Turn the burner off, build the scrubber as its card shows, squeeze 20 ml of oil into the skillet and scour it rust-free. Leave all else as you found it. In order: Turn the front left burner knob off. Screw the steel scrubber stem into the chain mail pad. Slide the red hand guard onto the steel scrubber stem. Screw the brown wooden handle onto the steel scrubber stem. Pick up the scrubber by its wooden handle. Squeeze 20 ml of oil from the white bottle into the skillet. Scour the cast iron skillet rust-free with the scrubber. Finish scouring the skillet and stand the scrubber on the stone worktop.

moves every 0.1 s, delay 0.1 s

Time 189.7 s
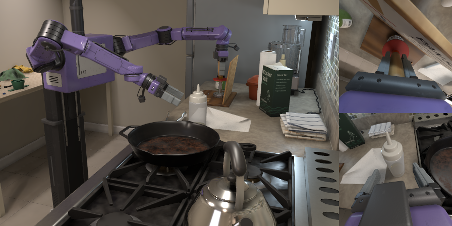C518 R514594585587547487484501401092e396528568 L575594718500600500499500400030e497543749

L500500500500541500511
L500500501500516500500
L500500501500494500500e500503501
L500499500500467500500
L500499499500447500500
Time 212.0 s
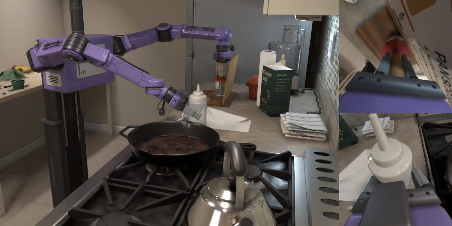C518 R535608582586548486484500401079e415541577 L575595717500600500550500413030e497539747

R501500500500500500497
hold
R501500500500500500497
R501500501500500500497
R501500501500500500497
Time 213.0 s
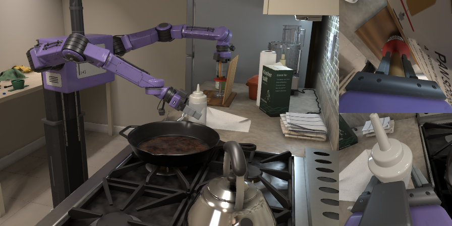C518 R535607582586548486484500401076e415541577 L575595717500600500550500413030e497539747

R501466500e495473507
R501446497499504500500e494457516
R500433492499509500500e493449523
R497430477498514499500e490451523
R495436461499516499500e488461518
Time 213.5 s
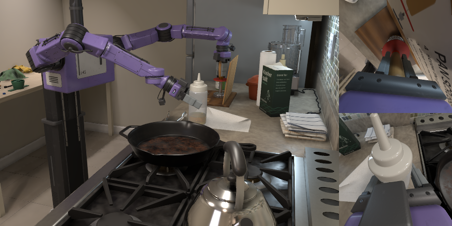C518 R535593581586548483481500402076e413530581 L575595717500600500550500413030e497539747

R492453442499517498500e488476507
R490470429499518498500e491491497
R489487421498518498500
R488495418498517497500
R488500417498517497500
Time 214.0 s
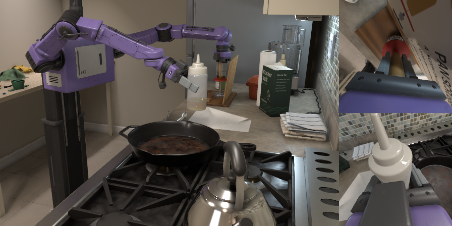C518 R531575559580546462458499409076e409520584 L575595717500600500550500413030e497539747

R487501417498517496500
R488501420497517496500
R488502425497516496500
R490502437498513496500
R492501450498510497500
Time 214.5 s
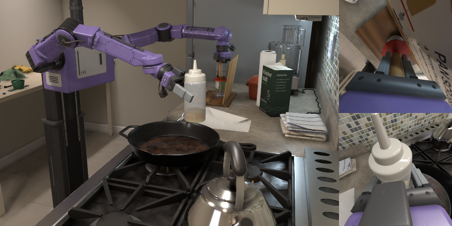C518 R526575525571540443438499422076e410528579 L575595717500600500550500413030e497539747

R495500469499506498500
hold
hold
hold
hold
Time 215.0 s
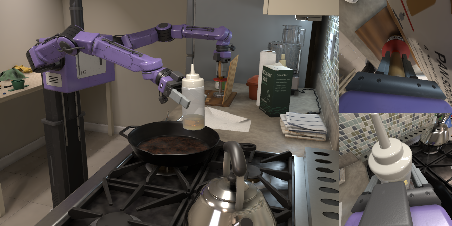C518 R524575512567538436431500428076e412533577 L575595717500600500550500413030e497539747

hold
hold
R502500501
hold
hold
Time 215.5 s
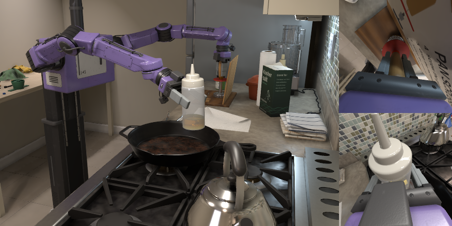C518 R524575512567538436431500428076e412533577 L575595717500600500550500413030e497539747

hold
hold
R500499501508506489500
R500499501517512477500
R500499501528518464500
